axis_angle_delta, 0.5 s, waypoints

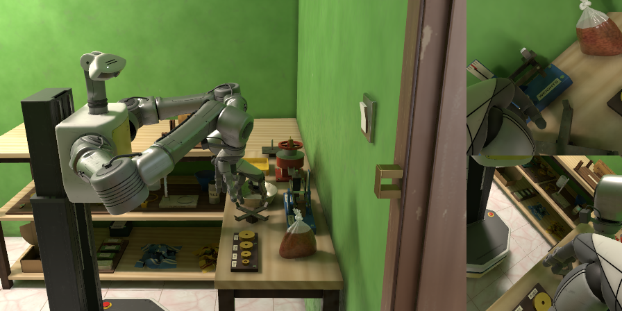R 489 -293 999, 4 -17 -98, -27 95 -17, 104, tips 9 -10 133, 26 112 135, 7 113 135, -11 43 72. L 560 -76 873, 0 0 -100, -99 15 0, 31, tips 13 -18 134, 16 -83 135, 7 -47 80, -11 -43 72. Base. Camera 568 -1561 1556, -4 94 -33, 100 4 -3

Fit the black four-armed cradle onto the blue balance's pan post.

right position: -0.1 -0.1 0.0; thumb: 0.0 0.0 0.0; index: -0.1 0.0 0.0; ring: 0.0 0.0 0.1
left position: 0.0 -0.2 -4.2; rotation: -0.98 -0.18 0.01 0.1; gripper: 3.1; thumb: -0.1 0.1 0.0; index: 0.0 -0.1 0.0; middle: 0.0 0.0 0.0; ring: 0.1 0.0 0.0
base: 0.0 0.0 0.0
